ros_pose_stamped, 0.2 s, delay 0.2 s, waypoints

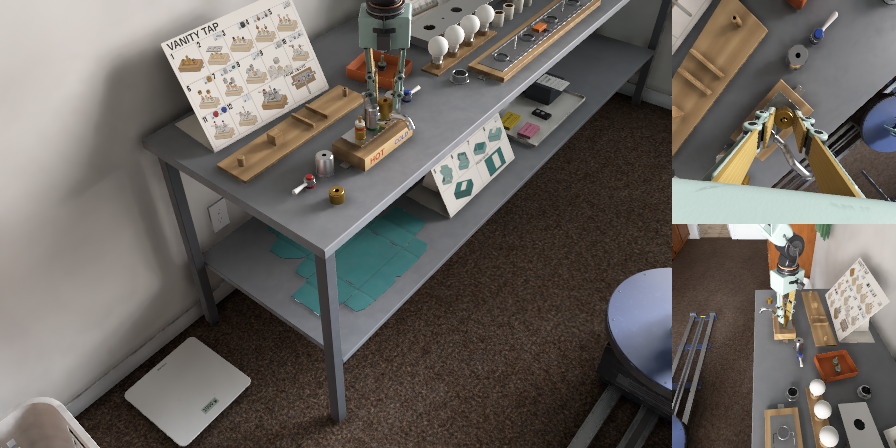R 846 389 917, 0 0 -100, -83 -56 0, 36. Base. Camera -37 1519 1842, 50 -52 -69, -75 -66 -5
pose: {position: {x: 0.8461, y: 0.3891, z: 0.9169}, orientation: {x: 0.884, y: -0.467, z: 0.000, w: 0.001}}
gripper: {position: 0.0360}
base: {forward: 0.0000, left: 0.0000, turn_left: 0.000}

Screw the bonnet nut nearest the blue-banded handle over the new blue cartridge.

pose: {position: {x: 0.8461, y: 0.3891, z: 0.9129}, orientation: {x: 0.884, y: -0.467, z: 0.000, w: 0.000}}
gripper: {position: 0.0286}
base: {forward: 0.0000, left: -0.0001, turn_left: -0.001}
